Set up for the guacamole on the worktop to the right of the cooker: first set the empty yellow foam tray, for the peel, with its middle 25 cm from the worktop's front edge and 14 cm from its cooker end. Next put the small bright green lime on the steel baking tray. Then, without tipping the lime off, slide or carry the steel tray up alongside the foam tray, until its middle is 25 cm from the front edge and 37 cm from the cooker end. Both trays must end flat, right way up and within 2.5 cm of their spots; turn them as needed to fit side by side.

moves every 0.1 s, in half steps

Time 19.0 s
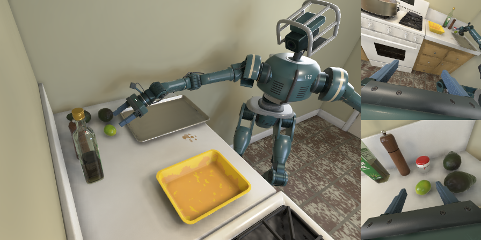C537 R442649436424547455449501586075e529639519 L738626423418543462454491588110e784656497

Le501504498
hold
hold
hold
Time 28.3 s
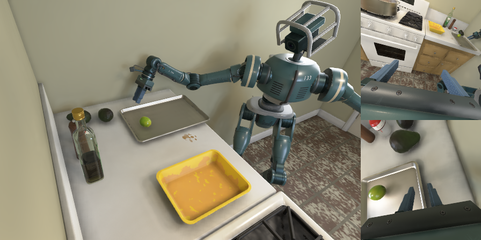C537 R454657486462583458450519584033e531650541 L738626423418543462454491588110e784656497

hold
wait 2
R495510493
R491522488500502500497
R487528486
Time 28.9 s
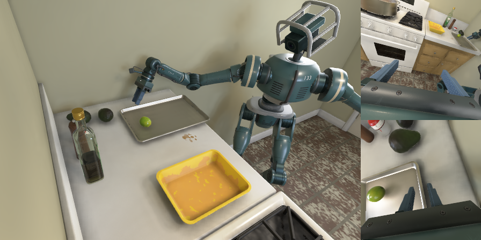C537 R453659485462583459450519585030e531650540 L738626423418543462454491588110e784656497

R487528486
R488522489
R491516491
R496508495
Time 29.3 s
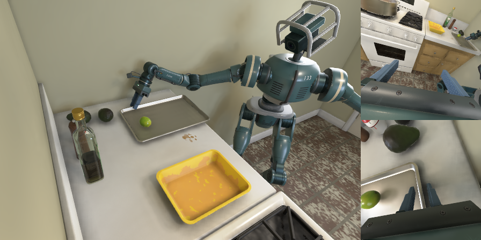C537 R451664483462583459450519585030e531650539 L738626423418543462454491588110e784656497

hold
hold
R500502500501500498470
hold
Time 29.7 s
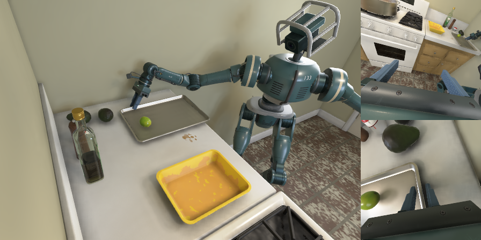C537 R451664482462583459450519585021e531650539 L738626423418543462454491588110e784656497

hold
hold
hold
hold
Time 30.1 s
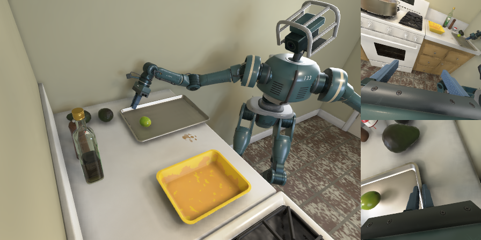C537 R451664482463583459451520585010e531650539 L738626423418543462454491588110e784656497

hold
hold
R501500485
R505500466
R507500449
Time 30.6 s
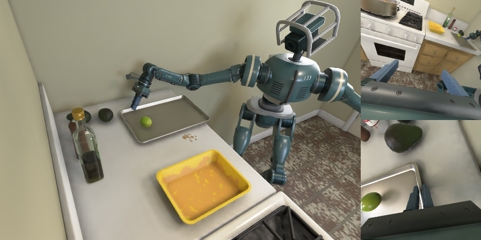C537 R451664479463583458450520584010e531649537 L738626423418543462454491588110e784656497

R508500439e496494466
R507500431501504503500
R509502428
R509502425502506501500
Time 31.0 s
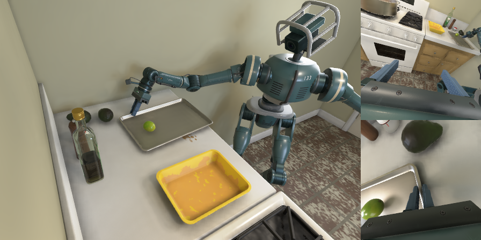C537 R453664465462583459450519584011e530647529 L738626423418543462454491588110e784656497

R509502425
R510500423
R509500425
R509500425500506500500
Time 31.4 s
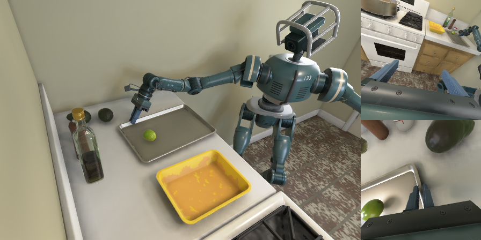C537 R455665450462583459451519585011e530644517 L738626423418543462454491588110e784656497

R509500428
R510500431
R509500437
R506500446e510472460
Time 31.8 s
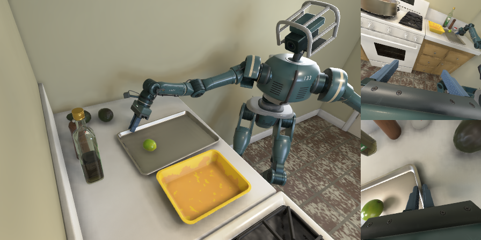C537 R457665436462583460452519585011e533640504 L738626423418543462454491588110e784656497

R505500457e507472470
R504500468
R504500475500506500500
R503500486
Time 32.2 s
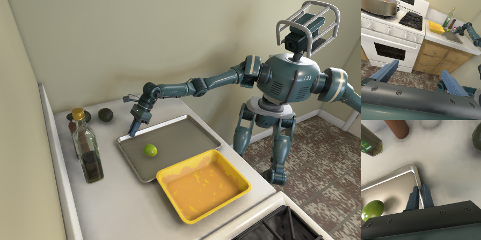C537 R458665429462583460452519586011e534636499 L738626423418543462454491588110e784656497

hold
R498500499
hold
hold
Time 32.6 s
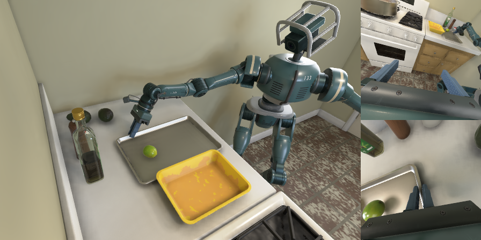C537 R458664428461583459453520586010e534636498 L738626423418543462454491588110e784656497

hold
hold
hold
R498502504
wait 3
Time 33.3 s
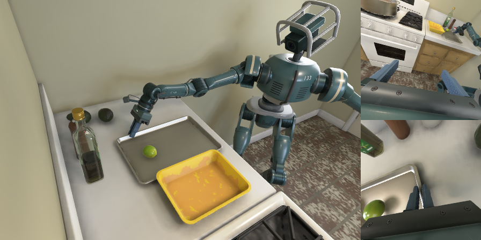C537 R458664428461583459453520586010e534636498 L738626423418543462454491588110e784656497

R497502501504502502520
hold
hold
hold
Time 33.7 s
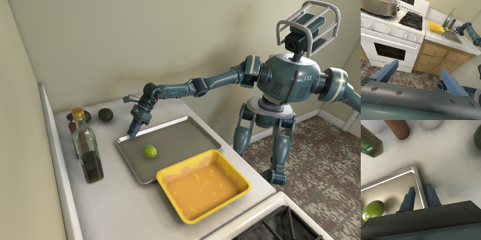C537 R458664428460583460453519586030e534635498 L738626423418543462454491588110e784656497

hold
hold
R503494506500500500507
R513476514
R523450521500500500517
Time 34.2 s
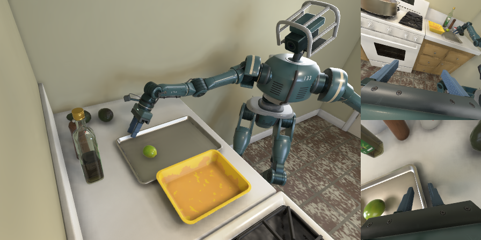C537 R459662429460583461453519586037e534637500 L738626423418543462454491588110e784656497

R530428528
R534416530501500498521
R537410529
R534412525498500499517
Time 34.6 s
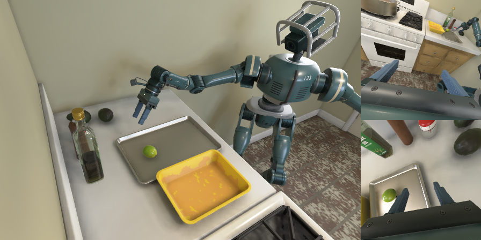C537 R466645435460583461454518587067e531635506 L738626423418543462454491588110e784656497

R529426522
R521446516500500500505
R512464511
R506480506
